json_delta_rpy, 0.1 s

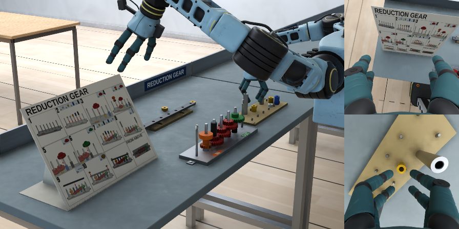R 530 -370 61, 0 0 -100, 76 64 0, 30, tips 18 -23 131, 19 23 131, -19 22 131, -19 -22 131. L 487 465 402, 47 6 -88, 13 -99 0, 112, tips 19 66 131, 19 -66 131, -19 -66 131, -19 66 131. Base. Camera -375 1531 733, 53 -78 -34, -83 -56 0

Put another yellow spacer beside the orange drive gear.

{"right": {"position": {"x": 0.1, "y": -0.2, "z": -6.1}, "grip": 0.26}}
